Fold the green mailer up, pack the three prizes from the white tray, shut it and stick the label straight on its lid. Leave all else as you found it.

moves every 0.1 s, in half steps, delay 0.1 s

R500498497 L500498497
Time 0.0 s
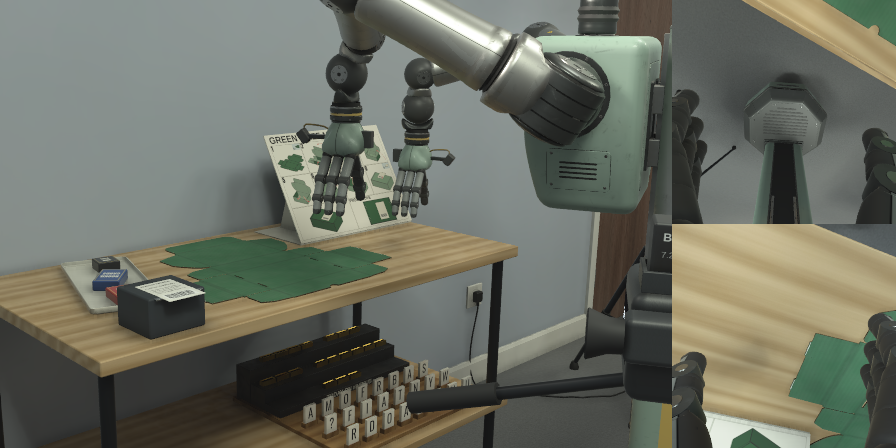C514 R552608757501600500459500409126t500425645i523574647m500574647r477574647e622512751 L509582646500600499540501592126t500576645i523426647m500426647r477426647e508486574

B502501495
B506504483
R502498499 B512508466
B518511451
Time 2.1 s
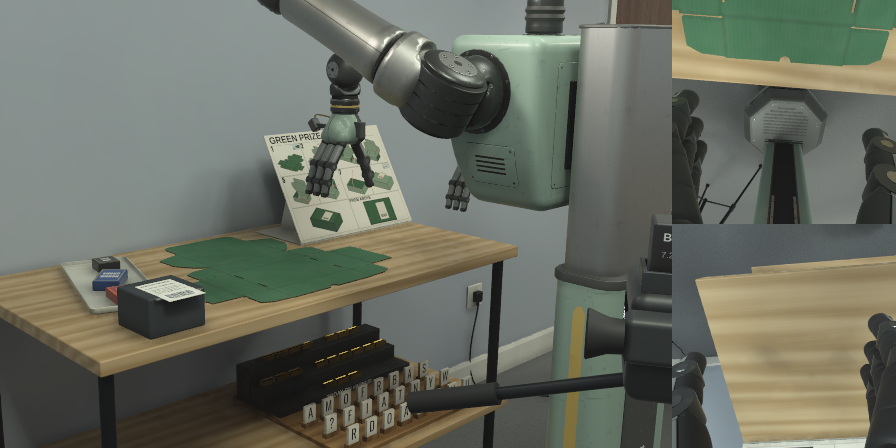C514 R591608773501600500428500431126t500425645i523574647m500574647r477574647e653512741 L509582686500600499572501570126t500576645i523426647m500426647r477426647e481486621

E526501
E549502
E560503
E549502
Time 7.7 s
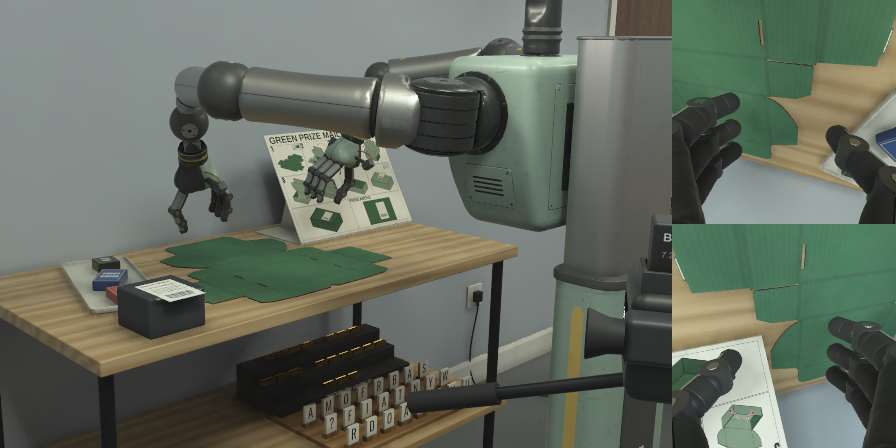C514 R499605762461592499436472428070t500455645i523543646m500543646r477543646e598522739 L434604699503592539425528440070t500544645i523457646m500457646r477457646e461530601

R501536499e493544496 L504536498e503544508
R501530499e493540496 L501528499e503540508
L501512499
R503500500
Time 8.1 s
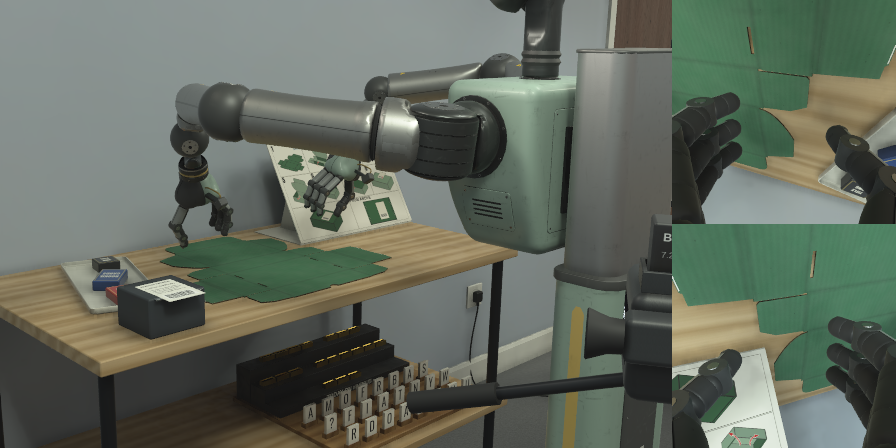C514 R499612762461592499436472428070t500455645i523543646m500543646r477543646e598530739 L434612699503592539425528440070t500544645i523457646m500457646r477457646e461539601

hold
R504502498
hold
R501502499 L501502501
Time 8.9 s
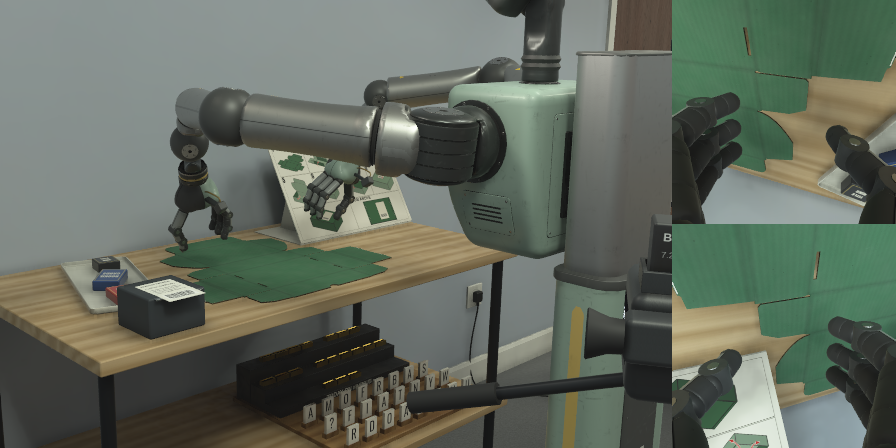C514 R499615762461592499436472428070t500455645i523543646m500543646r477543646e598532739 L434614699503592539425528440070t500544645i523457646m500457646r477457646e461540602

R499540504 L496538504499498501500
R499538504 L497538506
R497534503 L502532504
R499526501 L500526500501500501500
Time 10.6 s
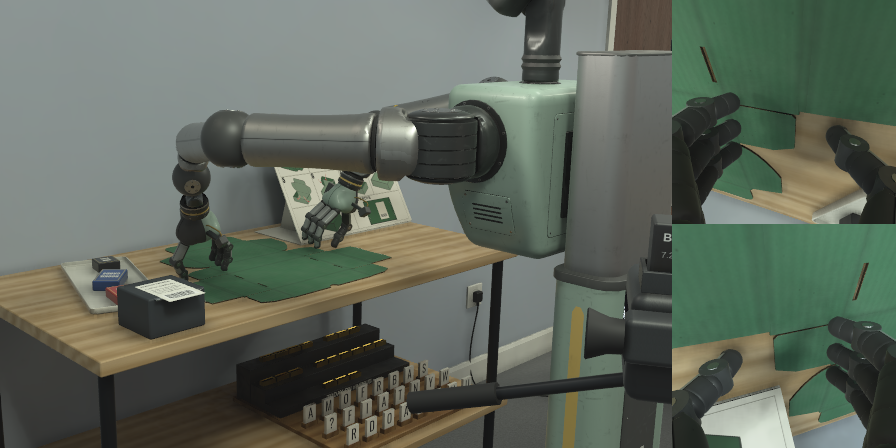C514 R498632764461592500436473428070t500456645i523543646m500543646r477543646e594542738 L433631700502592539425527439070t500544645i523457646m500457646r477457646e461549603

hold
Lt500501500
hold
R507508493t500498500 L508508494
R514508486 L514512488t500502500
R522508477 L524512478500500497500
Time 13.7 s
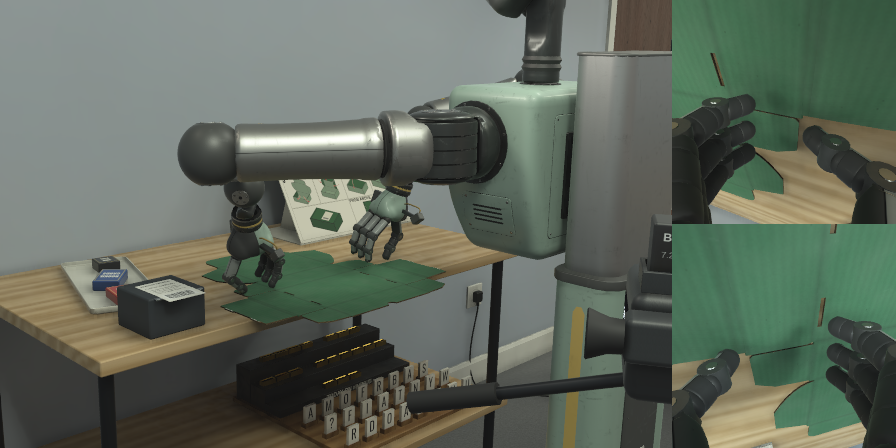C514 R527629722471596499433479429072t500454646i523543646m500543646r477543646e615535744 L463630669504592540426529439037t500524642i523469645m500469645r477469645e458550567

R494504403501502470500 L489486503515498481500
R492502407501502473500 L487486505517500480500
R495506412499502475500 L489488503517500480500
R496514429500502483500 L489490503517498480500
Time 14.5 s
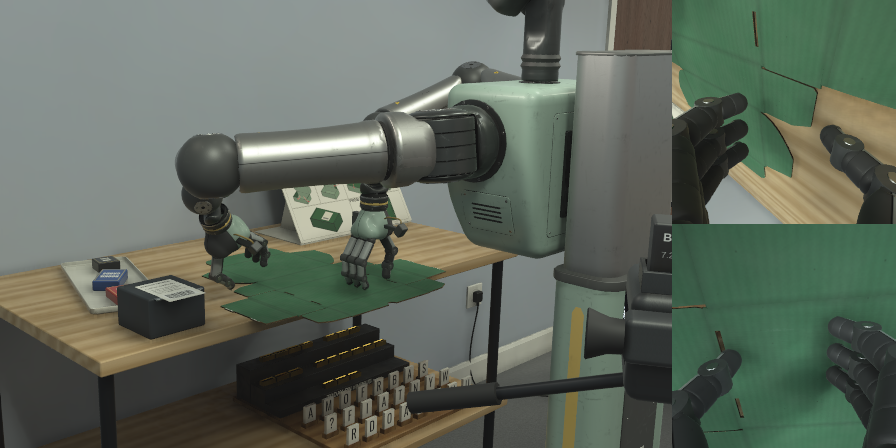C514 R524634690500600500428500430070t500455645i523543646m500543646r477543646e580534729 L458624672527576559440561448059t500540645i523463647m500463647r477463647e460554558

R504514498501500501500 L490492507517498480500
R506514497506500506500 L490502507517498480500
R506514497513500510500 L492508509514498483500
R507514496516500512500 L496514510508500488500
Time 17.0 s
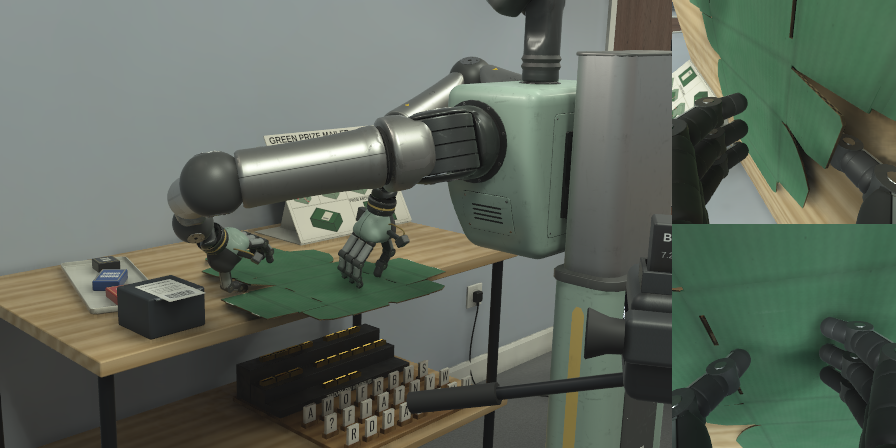C514 R520632694483597517425498434051t500466644i523535646m500535647r477536647e579531728 L461627682540559570456580458059t500539645i523463647m500463647r477463647e460560562

R464500532496510504500 Lt500504500
R478508520497508503500
R495518509
R500522503
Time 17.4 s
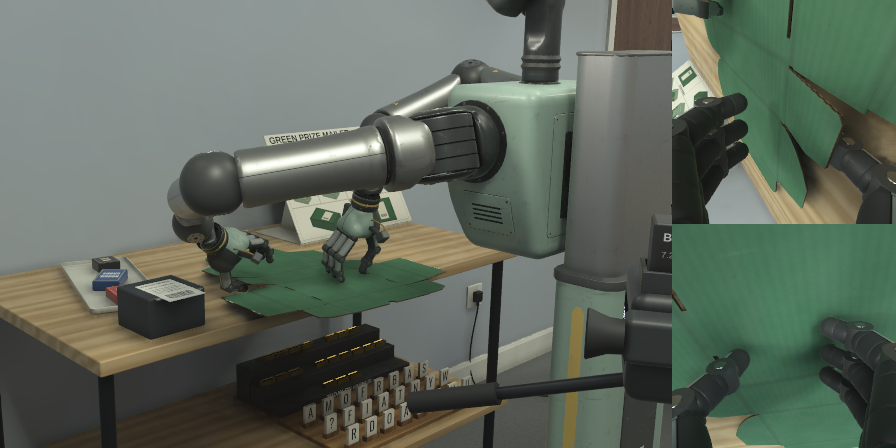C514 R513633700482597515420494440058t500462645i523538646m500537647r477537647e580533729 L461627682540559570456580458059t500539645i523463647m500463647r477463647e460560562

R500522500 L503498503
R503528500 L507490510496500502500t500504500
R504532501 L512480520493500504500
R504534501i500502502 L520468528492500506500
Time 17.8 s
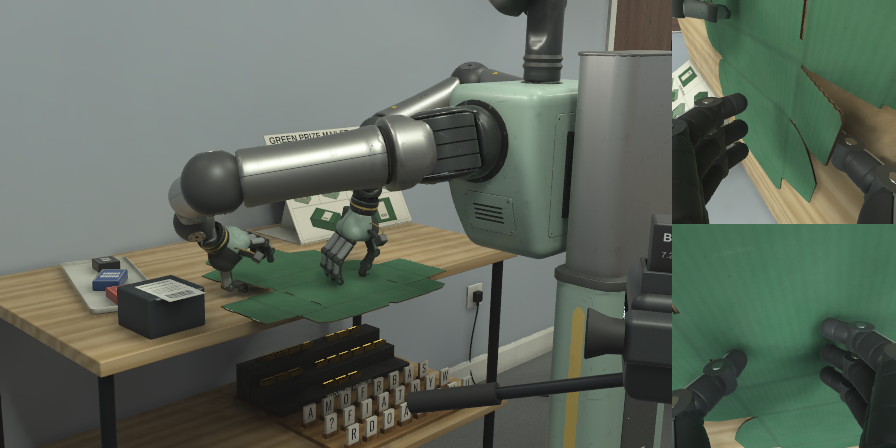C514 R512634700482597516420495440060t500460645i523537645m500538647r477538647e579534729 L462627682540560569456579458062t500542645i523463647m500463647r477463647e460560563

L526464531489500506500
Ri500502503 L530466535490500504500t500498500
L533474537490500504500t500497500
Ri500503504 L536486540492500506500t500496500
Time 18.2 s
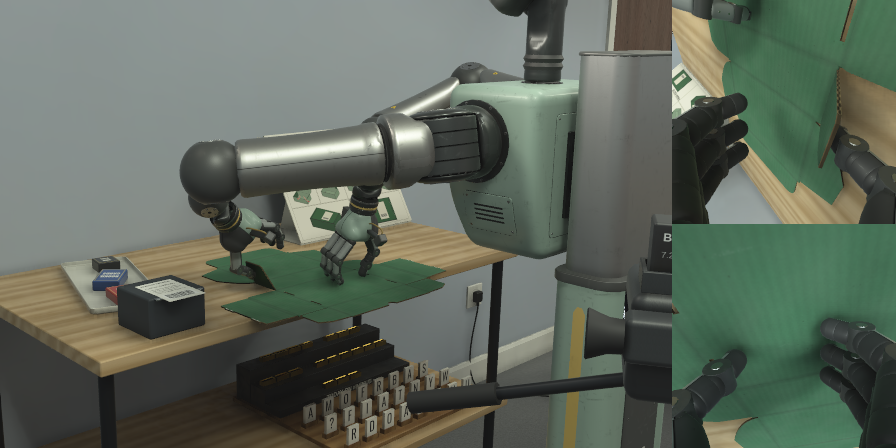C514 R512634700482597516420495440060t500460644i523537645m500538647r477538647e579534729 L467620688537566565453574452064t500544645i523463647m500463647r477463647e458557568

L538496542492500506500t500495500
Ri500504504 L539508540493500504500t500495500
L536518537496500502500t500495500
Rt500502501 L530526532
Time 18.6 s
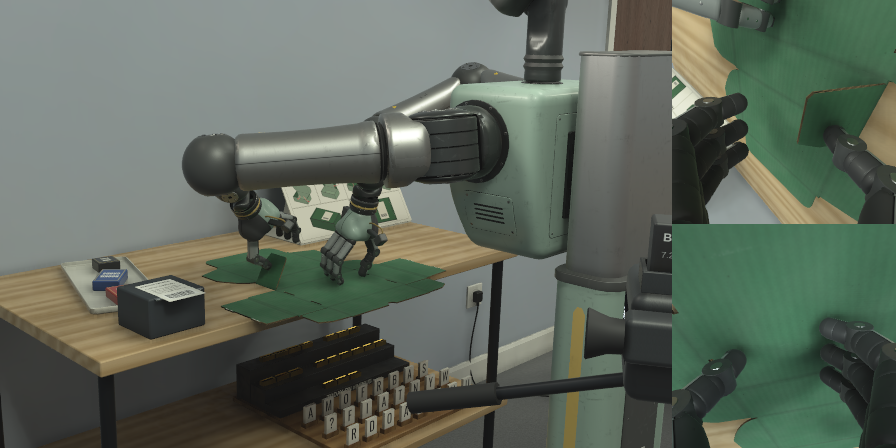C514 R512634700482597515420494440061t500459644i523536646m500538647r477538647e579534729 L475619696534571561450569448062t500542645i523463647m500463647r477463647e458556578

Ri500505503 L525532526t500497500
Rt500502502i500506503 L517532517e502512521
L509524508e502506510
Rt500502502i500507503 L491498492e498496493
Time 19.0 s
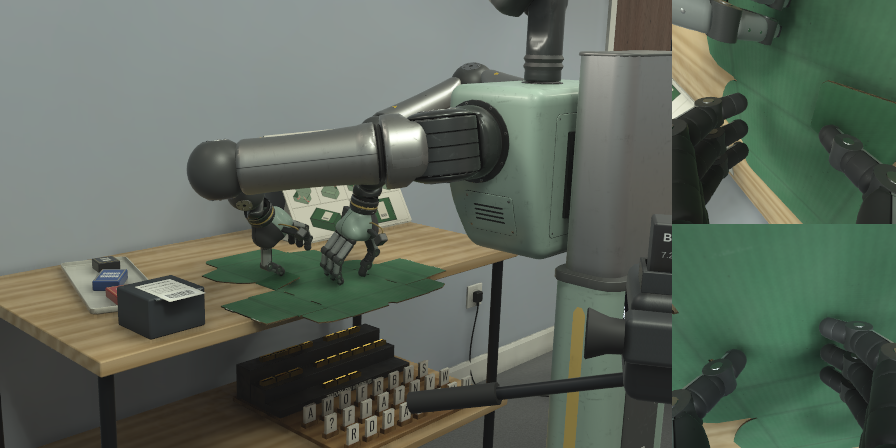C514 R512634700481597514420494440061t500460645i523536646m500538647r477538647e579534729 L480625702535572560450568447058t500538645i523463647m500463647r477463647e458559584

L474478475t500501500e497486475
Rt500502501 L462468464501500499500t500502500
Ri500507503 L460472461504500498500
L458480460507500496500t500502500
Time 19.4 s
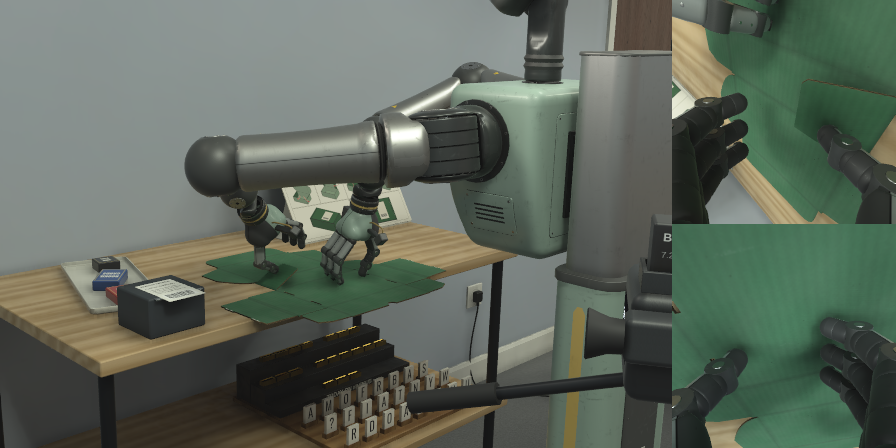C514 R512634700482597515420494440060t500460645i523537647m500538647r477538647e579534729 L476622697535572561450569448057t500537645i523463647m500463647r477463647e458557579

Ri500508503 L458486460508500494500t500502500
L462490464508500494500
L473494474507500496500
L486496486
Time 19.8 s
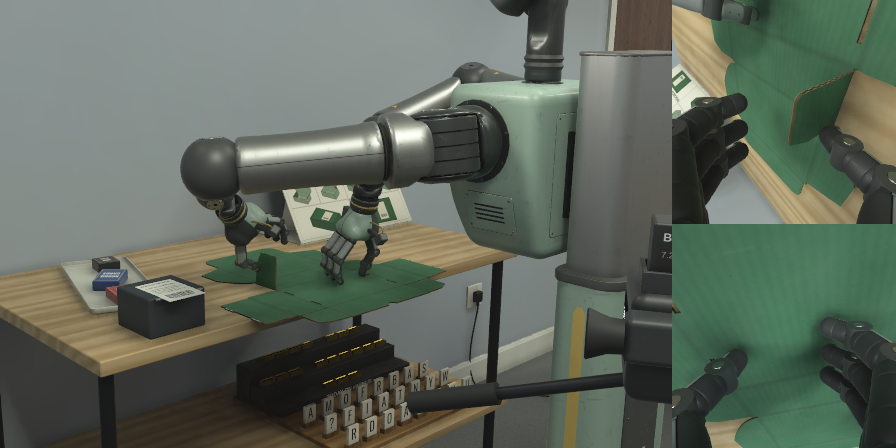C514 R512634700482597515420494440060t500460645i523537647m500538647r477538647e579534729 L467618689537567565452573452059t500539645i523463647m500463647r477463647e458556569

Rt500502500i500509502
hold
hold
Ri500509502 L499500501
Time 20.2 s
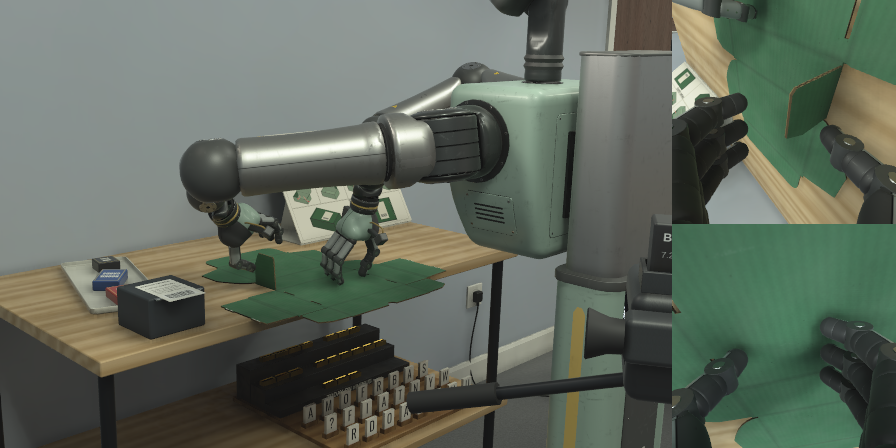C514 R512634700482597514420494440060t500461645i523537647m500538647r477538647e580534729 L465618687537565566453575453059t500539645i523463647m500463647r477463647e459556566

hold
Ri500510502 L504500490
L511502471
Rt500501501 L517504450501498499500
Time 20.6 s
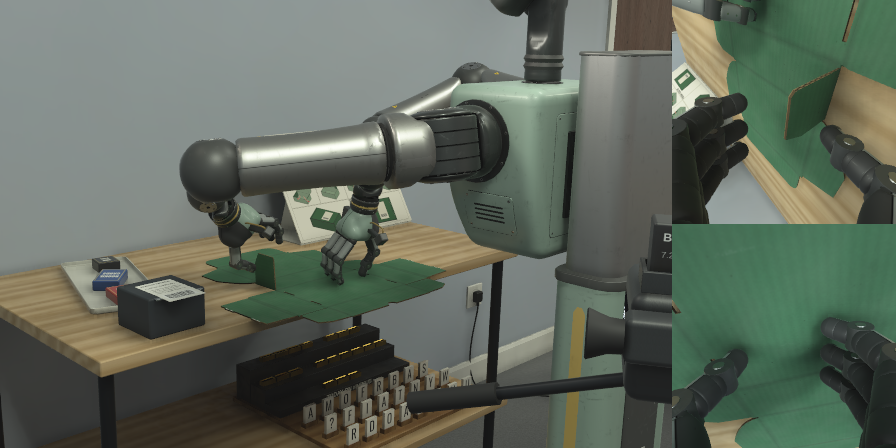C514 R512634700482597514420494440059t500461645i523538646m500538647r477538647e580534729 L466618685537565566453575453059t500539645i523463647m500463647r477463647e459556565

L528504433503498494500
L539504421507494490500
L551506418511490486500
L558506420514488483500
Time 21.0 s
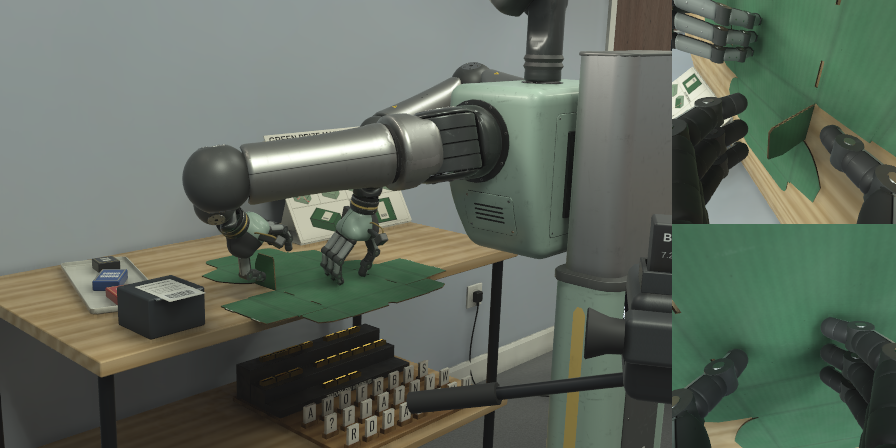C514 R512634700482597515420494440059t500461645i523537646m500538647r477538647e580534729 L473618670538561570458578454059t500539645i523463647m500463647r477463647e462557550

L559504421514488480500
Rt500500501i500511503 L559504421515490478500
L559506421515490481500
L559506421515488481500
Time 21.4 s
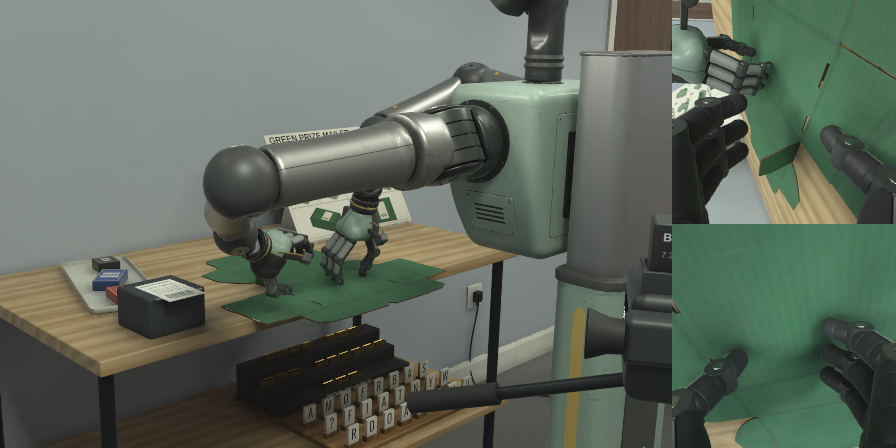C514 R512634700482597515420494440060t500461645i523537646m500538647r477538647e580534729 L485619652539548579474588460059t500539645i523463647m500463647r477463647e473554528

L559504421515486481500
Re491518497 L559508427515488481500e548472449
Ri500512502 L561514431515488478500
L558524451516486477500
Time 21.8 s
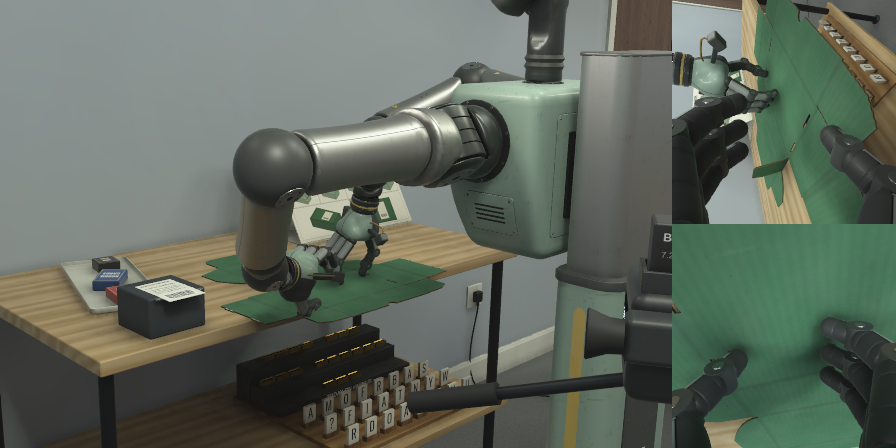C514 R512634700481597514420494440060t500460645i523537646m500538647r477538647e580534729 L498621635537533587490594468059t500539645i523463647m500463647r477463647e484547515

L556540479514484477500
Ri500512502 L550546500511486480500
Ri500513502 L538542509510490484500
L523528511507494490500
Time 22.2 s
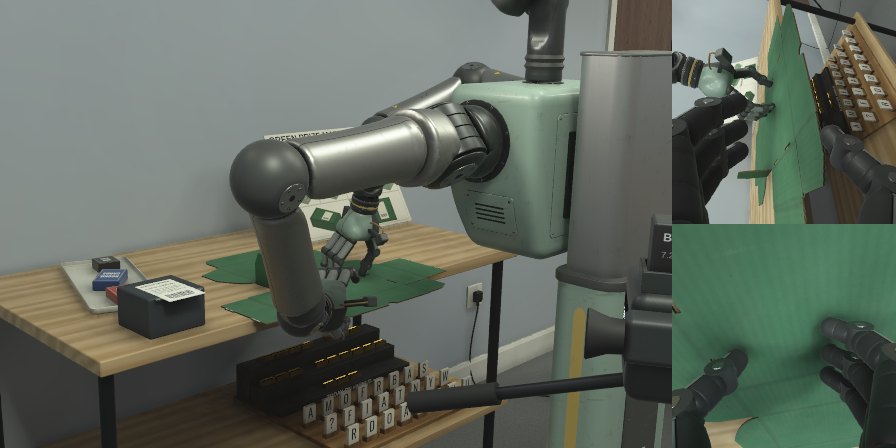C514 R512634700481597515420494440059t500461645i523537646m500538647r477538647e580534729 L510628631532519593508597478059t500539645i523463647m500463647r477463647e483550516

L510514507
hold
hold
hold
hold
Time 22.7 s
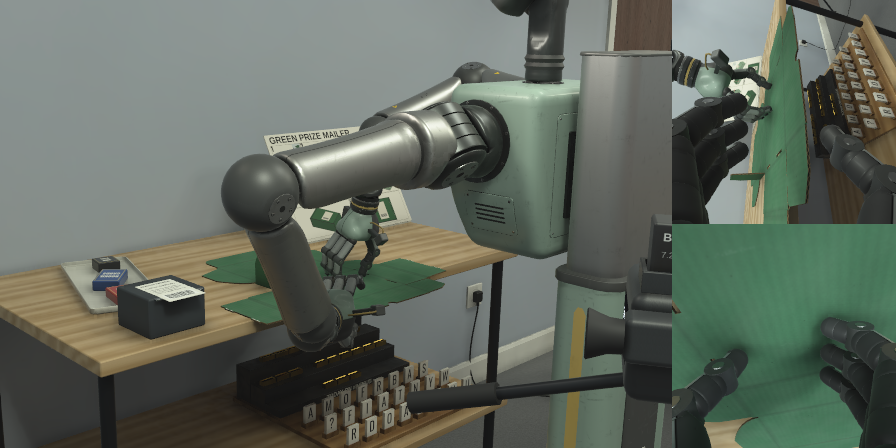C514 R512634700481597515420494440059t500461645i523537646m500538647r477538647e580534729 L512631632530516594511597480059t500539645i523463647m500463647r477463647e480556520

Ri500514502
L497500506
Rt500499501 L496502507
hold
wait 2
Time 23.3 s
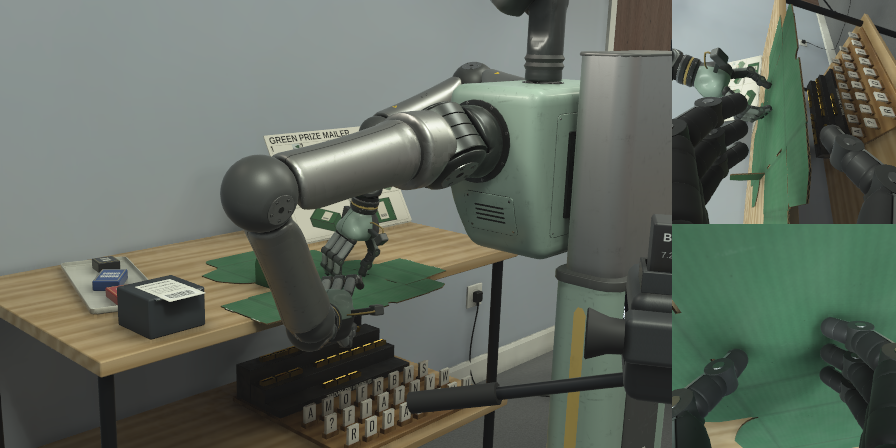C514 R512634700482597515420494440059t500461645i523537646m500538647r477538647e580534729 L512631633530516594511597480059t500539645i523463647m500463647r477463647e480556520

L503508511
Ri500515502 L508518521500498500500
L511524532
L512522542
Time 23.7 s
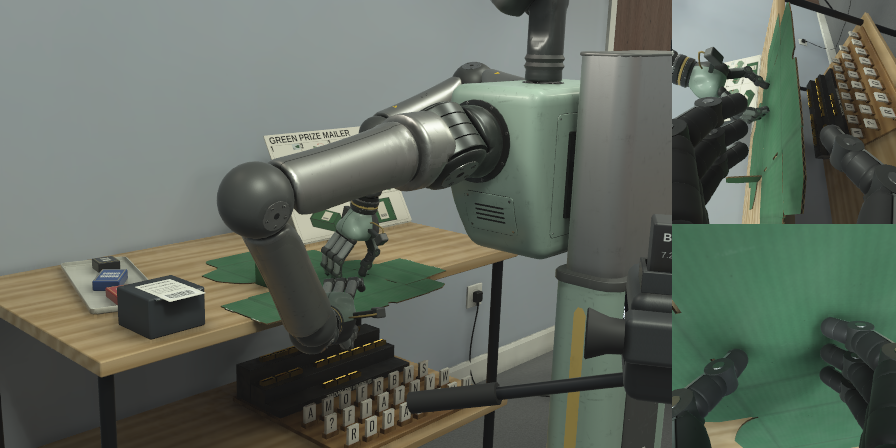C514 R512634700481597515420494440059t500461645i523538646m500538647r477538647e580534729 L513634635530516594511597480059t500539645i523463647m500463647r477463647e478559522

L512512548
L512504551499500499500
Rt500498501 L510494548
L508482541498498496500
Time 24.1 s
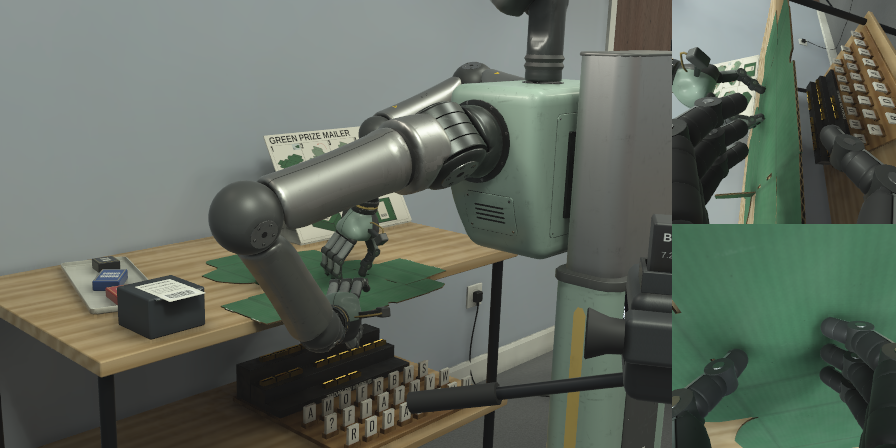C514 R512634700482597515420494440059t500461645i523538646m500538647r477538647e580534729 L515636646530516594512597480059t500539645i523463647m500463647r477463647e474566530

Ri500516502 L505468524500498492500
L499458510500498489500
L490456504500498483500
L486456509497496477500
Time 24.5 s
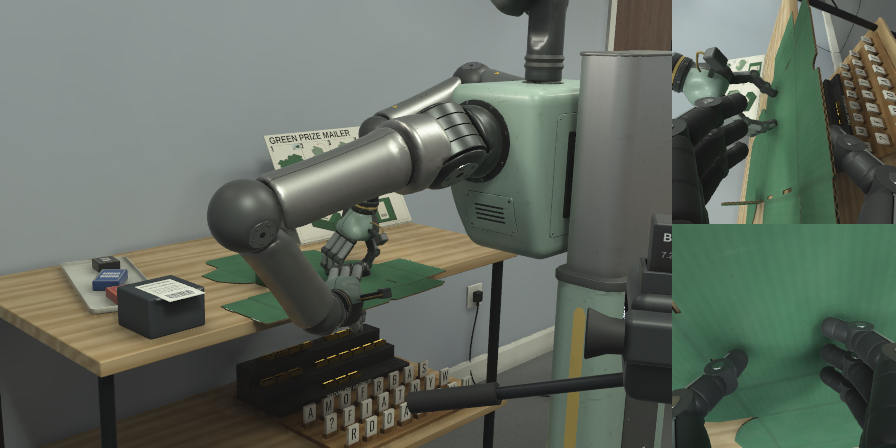C514 R512634700482597514420494440059t500461645i523538646m500538647r477538647e580534729 L516629650529514595519596480062t500542645i523463647m500463647r477463647e474566530

L479460516494494472500t500497500
L475464520491490469500t500494500
L471472522489488468500t500492500
Ri500517502 L469478526488488469500t500491500
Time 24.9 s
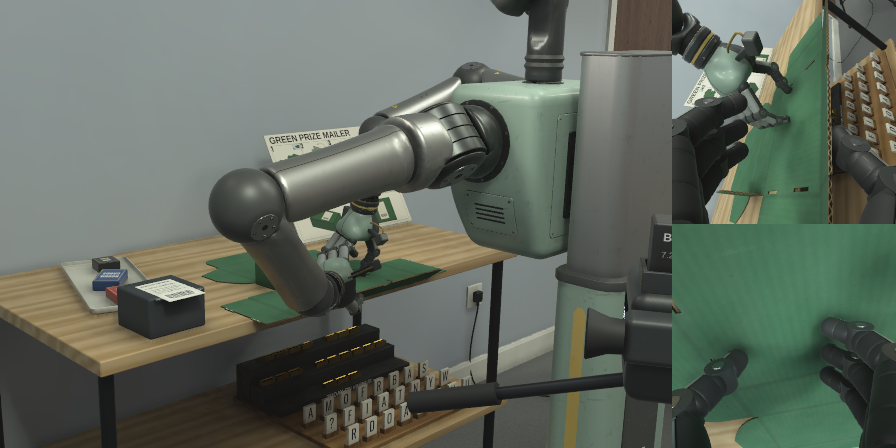C514 R512634700481597515420494440059t500461645i523538646m500538647r477538647e580534729 L511621652527514595540588476065t500545645i523463647m500463647r477463647e475562527

L467484529485488469500t500490500
Rt500497501 L465490530482488469500t500490500
L463496533481488471500t500490499
L461502535481488474500t500490499
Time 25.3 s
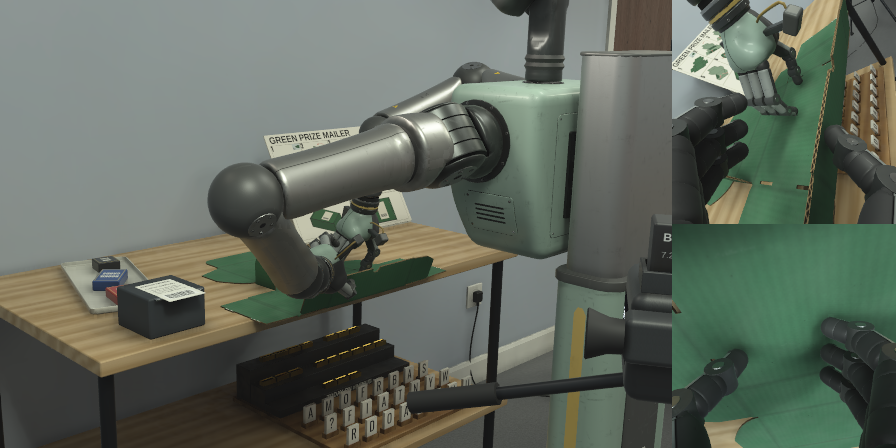C514 R512634700481597515420494440059t500461645i523538646m500538647r477538647e580534729 L505618658524520595561573470062t500542645i523463647m500463647r477463647e474560528

L461508535480488475500
L463514533477488475500e484496523
L464520532478488476500
L465524528481488482500
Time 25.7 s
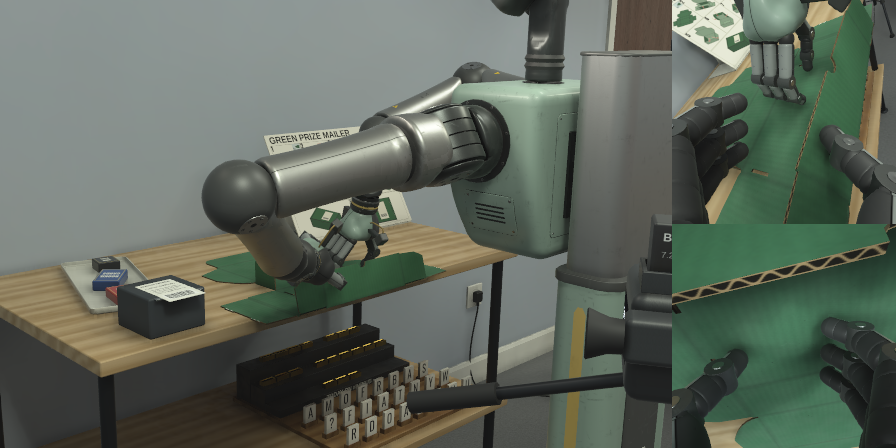C514 R512634700481597515420494440059t500461645i523538646m500538647r477538647e580534729 L498620664521531593576554465059t500539645i523463647m500463647r477463647e472559531

L471526525487490488500
Ri500518501 L474526522491494492500
L481524517494496497500
L481522515t500495500
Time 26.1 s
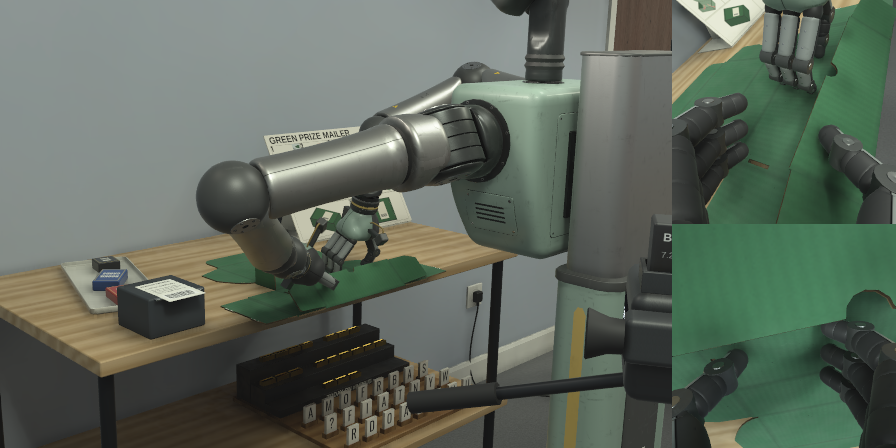C514 R512634700481597515420494440059t500461645i523538646m500538647r477538647e580534729 L494623668520536591583543464059t500538645i523463647m500463647r477463647e469561536

Rt500496502
L483520512t500495500
hold
L487518510
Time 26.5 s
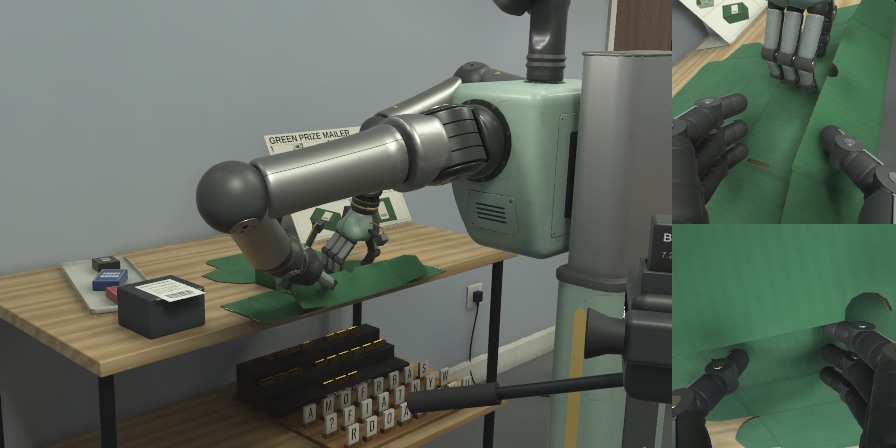C514 R512634700481597515420494440059t500461645i523538646m500538647r477538647e579534729 L493624669521537591583541464059t500539645i523463647m500463647r477463647e469561537

Rt500495501i500517502 L493512504502496510500
L500502497505498513500
L511492488509502517500
L519484480513504518500
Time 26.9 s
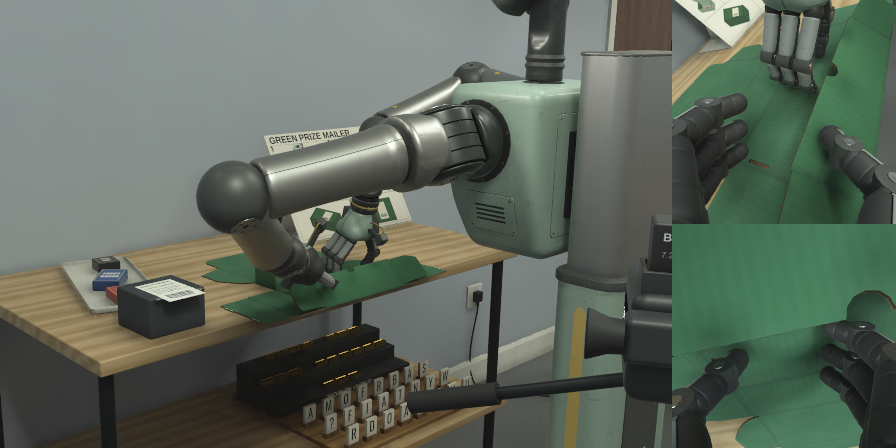C514 R512634700482597515420494440059t500461645i523538646m500538647r477538647e579534729 L494623668520536591582545464058t500538645i523463647m500463647r477463647e469561536

Rt500494501 L525482474517508522500t500497500
L529484472520510525500
L532488472520510525500t500499500
L532490472519510524500t500500501
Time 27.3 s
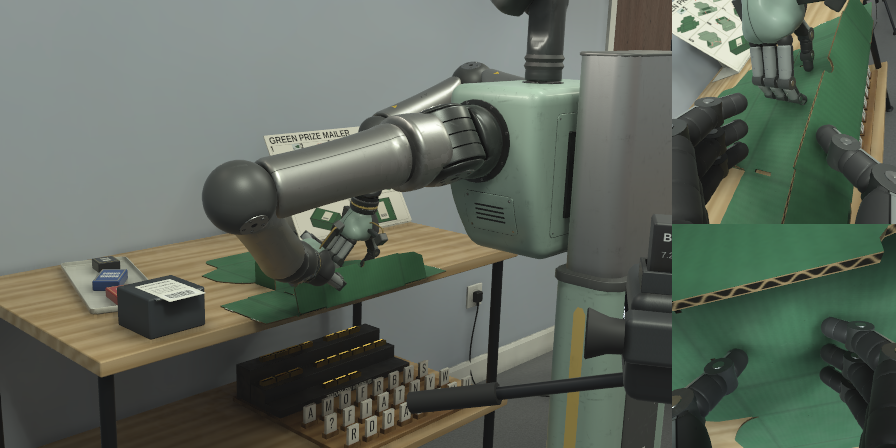C514 R512634700482597515420494440060t500461645i523538647m500538647r477538647e579534729 L500619662521526594571562467056t500536645i523463647m500463647r477463647e472559531

Rt500495500 L531492474518510525500t500501501
L529492478516510524500t500502500
Rt500495500i500518501 L524494481513508521500t500502500
Ri500519501 L518496487510506515500t500503500
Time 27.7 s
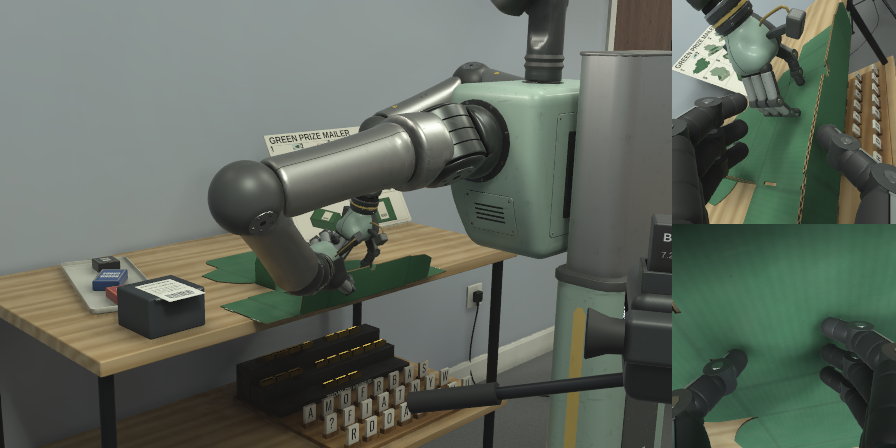C514 R512634700481597514420494440060t500460645i523538646m500538647r477538647e579534729 L506616656524518595556578471057t500537645i523463647m500463647r477463647e474559527

L511498494t500502500
Rt500495501 L503500500
hold
R503534500
Rt500495502
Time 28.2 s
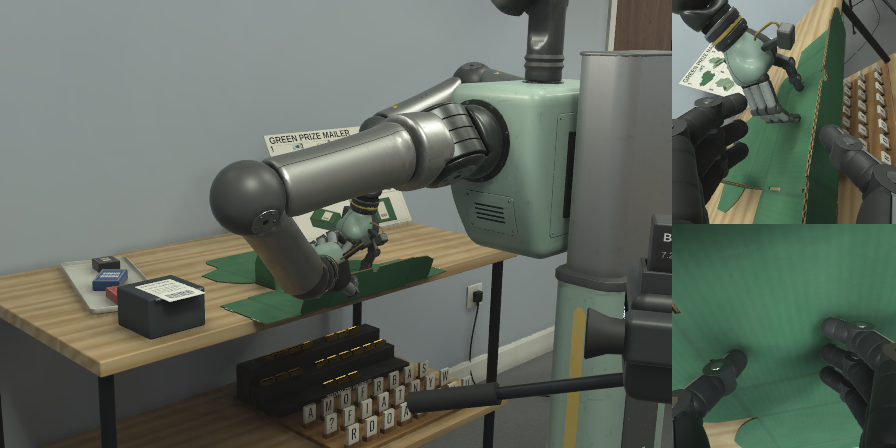C514 R512634700481597514420493440060t500460644i523538646m500538647r477538647e580534729 L508616655525516596552581473059t500539645i523463647m500463647r477463647e475559526

hold
L501502501
Ri500519502 L503502500
hold
hold
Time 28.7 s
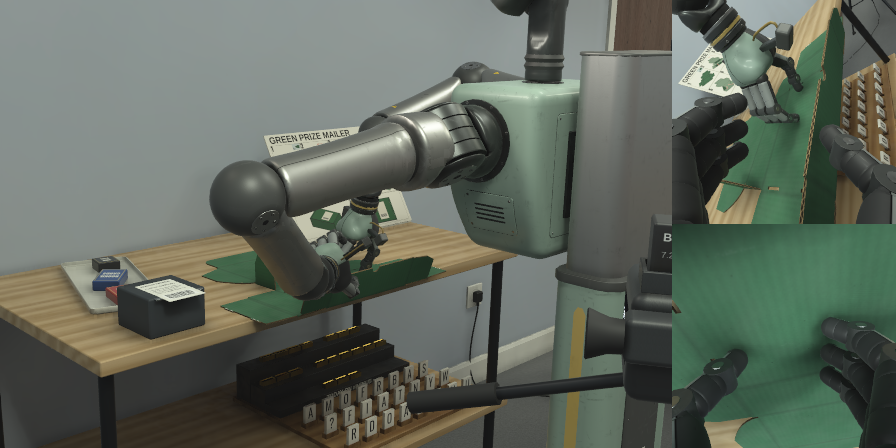C514 R512634700482597515420494440060t500461645i523538646m500538647r477538647e579534729 L509616654525516596552581473059t500539645i523463647m500463647r477463647e475559526

Rt500494501
hold
Ri500520501 L499492501t500496500i500504500m500504500r500504500
L497476497t500493500i500507500m500507500r500507500
L483462506496506504500t500490500i500510500m500510500r500510500
L461456524489516512500t500488500i500511500m500511500r500511500
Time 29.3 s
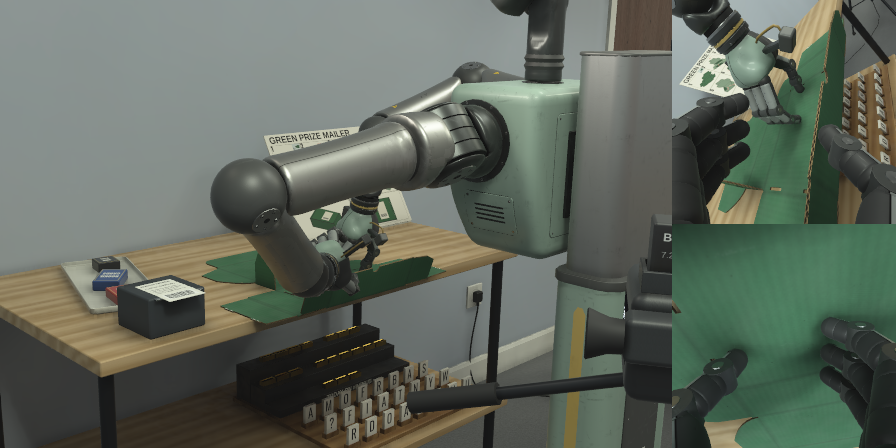C514 R512634700482597515420494440060t500460645i523538646m500538647r477538647e579534729 L508614654525516596552581473054t500537645i523465647m500465647r477465647e476557525

L437464542481526517500t500496499i500502500m500502500r500502500
L419480556475532520500t500486496i500507498m500507498r500507498
L408490564471534525500t500497500i500502500m500502500r500502500
L408494567468534525500t500499500i500501500m500501500r500501500e440492600
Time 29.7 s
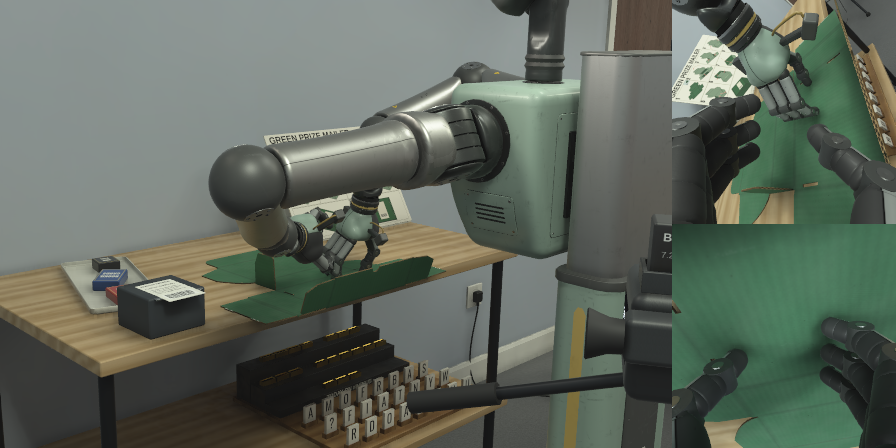C514 R512634700481597515420494440060t500460645i523538646m500538647r477538647e579534729 L496607661538531587536582455037t500527645i523473646m500473646r477473646e474554527

L408494567468534525500t500490497i500506499m500506499r500506499
Ri500521501 L408492567469534526500t500500501i500501500m500501500r500501500
L411490567468536528500t500499500
Rt500494501 L414488567468536528500t500491498i500505499m500505499r500505499
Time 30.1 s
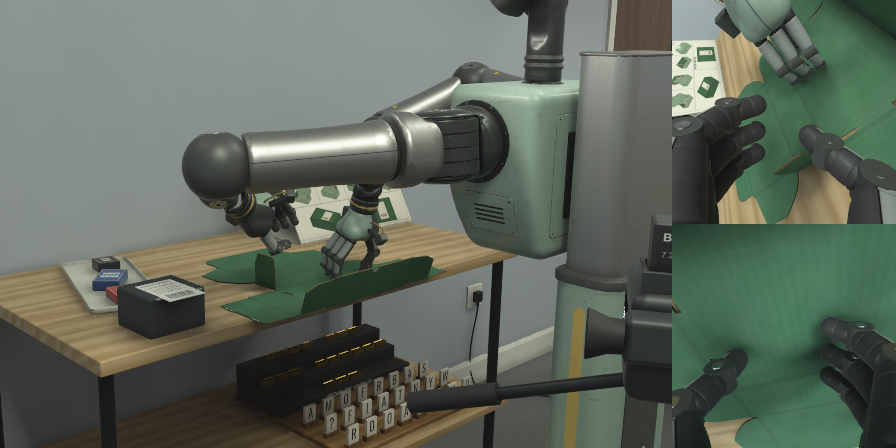C514 R512634700482597515420494440060t500460645i523538646m500538647r477538647e579534729 L476605675549556567508574433025t500520643i523478646m500478646r477478646e461551552

L429486562468536528500t500501501i500499501m500499501r500499501e496414687
L450490552467538529500t500495499i500503500m500503500r500503500
L470494537465538530500t500506502i500499501m500499501r500499501
L495514517464540532500
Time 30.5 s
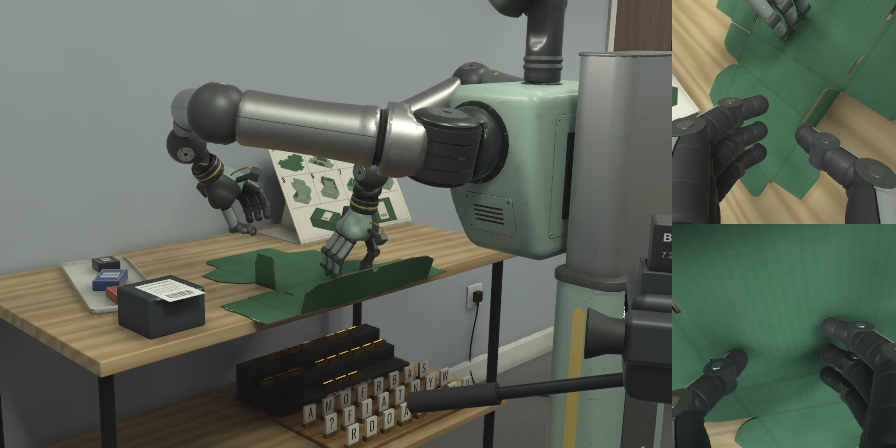C514 R512634700482597514420494440060t500460645i523538646m500538647r477538647e580534729 L462602687551577537475555420023t500519644i523479646m500479646r477479646e459535591

L516534501463542533500
Ri500521501 L528548491461544532500i500499500m500499500r500499500
Rt500493501 L531552485464540529500
L527546490475528520500
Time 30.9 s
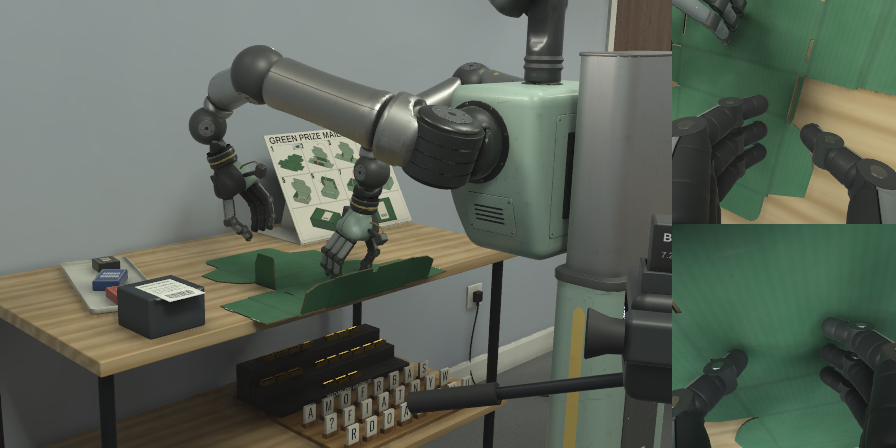C514 R512634700482597515420494440059t500461645i523538646m500538647r477538647e579534729 L464607688537593501441525423027t500523645i523479647m500479647r477479647e474523622

Ri500521501 L520536494486516512500
L510522496
hold
hold
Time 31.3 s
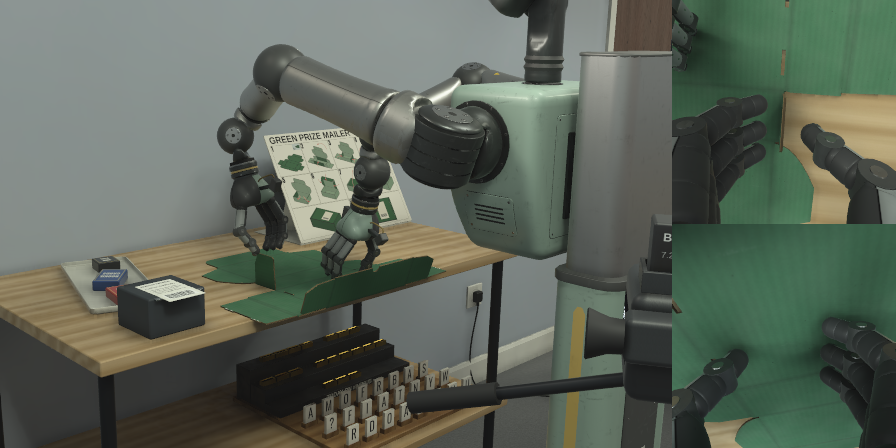C514 R512634700482597514420494440059t500461645i523538646m500538647r477538647e580534729 L469615686526595485429509430028t500523645i523478647m500478647r477478647e480524631

L500502500
hold
hold
L499502499
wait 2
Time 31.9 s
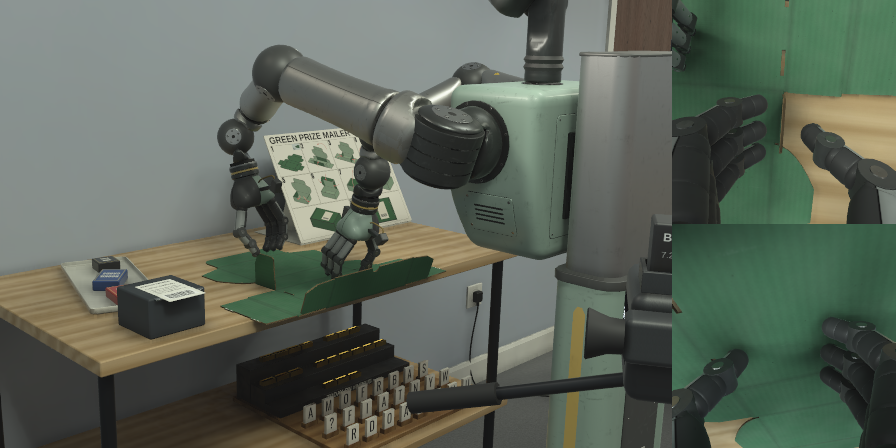C514 R512634700482597514420494440059t500461645i523538646m500538647r477538647e580534729 L469615686526595485429509430028t500523645i523478647m500478647r477478647e479524630

L500502500t500499500
L503508500t500496500i500504500m500504500r500504500
L503516500t500495500i500505500m500505500r500505500
L504522498t500495500
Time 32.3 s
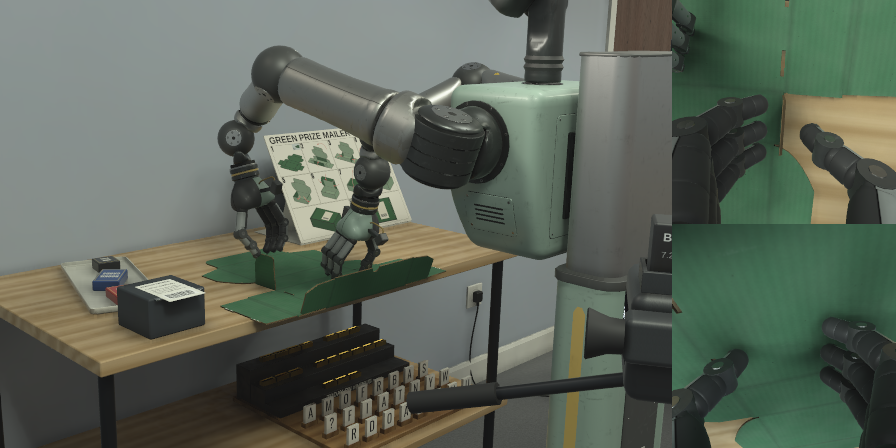C514 R512634700482597514420494440059t500461645i523538646m500538647r477538647e580534729 L469616686526595485429509430025t500522645i523479647m500479647r477479647e479524630

L506528497t500495500i500505500m500505500r500505500
Ri500520501 L506530497t500496499i500502500m500502500r500502500
L506530497t500488495i500506498m500506498r500506498
L504524498t500499500i500502500m500502500r500502500
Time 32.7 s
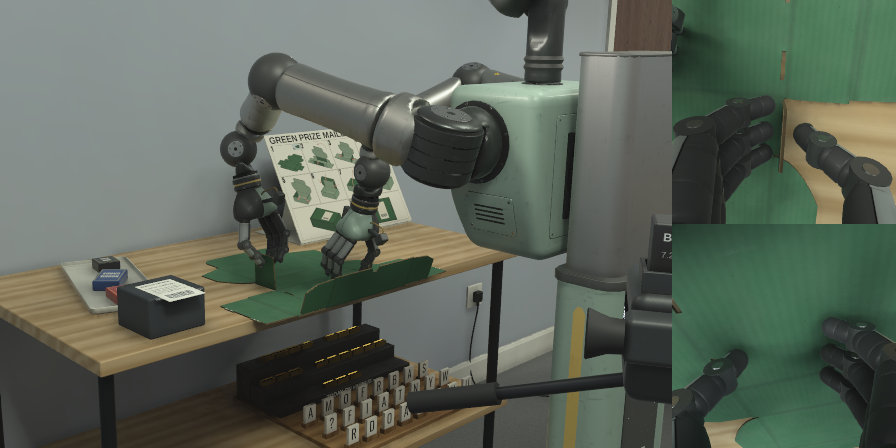C514 R512634700482597514420494440059t500461645i523538646m500538647r477538647e580534729 L470622686526595485429509430015t500516645i523484647m500484647r477484647e478527630

L504518498t500495498i500503499m500503499r500503499
L503512500t500504502i500499501m500499501r500499501
Li500500501m500500501r500500501
hold
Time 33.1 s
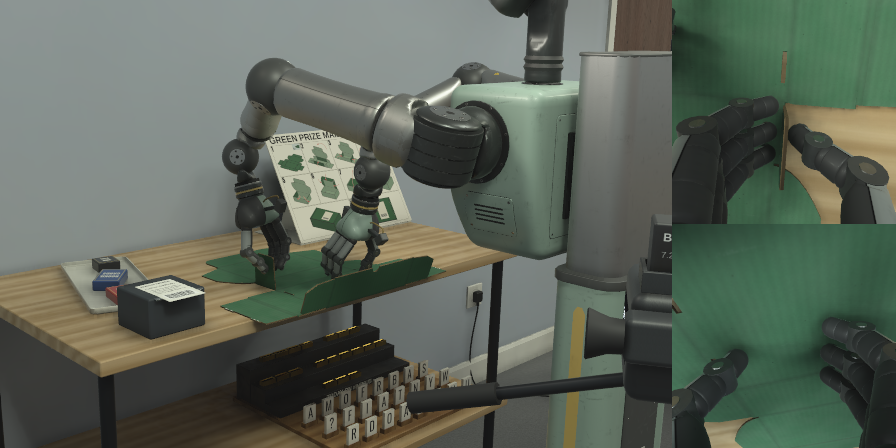C514 R512634700482597514420494440059t500461645i523538646m500538647r477538647e580534729 L471625685526595485429509430009t500513644i523486646m500486646r477486646e477530629

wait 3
L499500499
hold
hold
Rt500493502 L499500501
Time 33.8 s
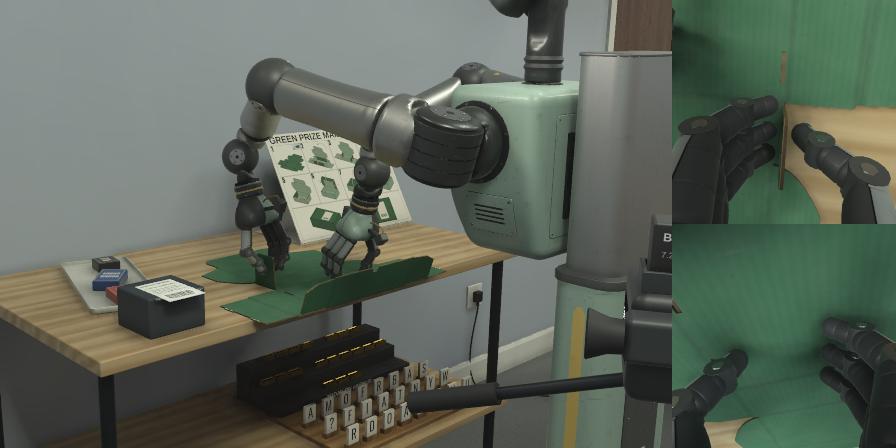C514 R512634700482597514420494440059t500461645i523538646m500538647r477538647e580534729 L471625685526595485429509430012t500515645i523486647m500486647r477486647e477530629

hold
hold
Lt500497501i500504500m500504500r500504500
Lt500496501i500506500m500506500r500506500
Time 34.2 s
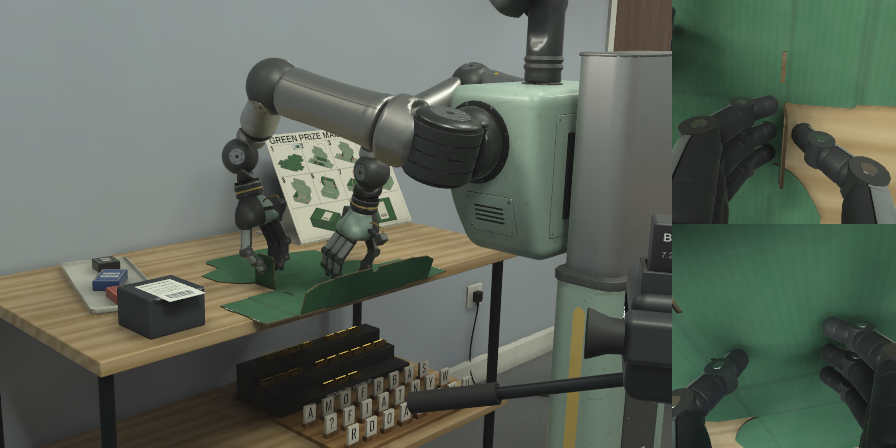C514 R512634700482597515420494440059t500461645i523539646m500538647r477538647e579534729 L471625685526595485429509430012t500515645i523486647m500486647r477486647e477530629

Rt500493501i500519502 Lt500495500
Lt500494500i500506500m500506500r500506500
Lt500494500i500505500m500505500r500505500
Lt500499499i500502499m500502499r500502499
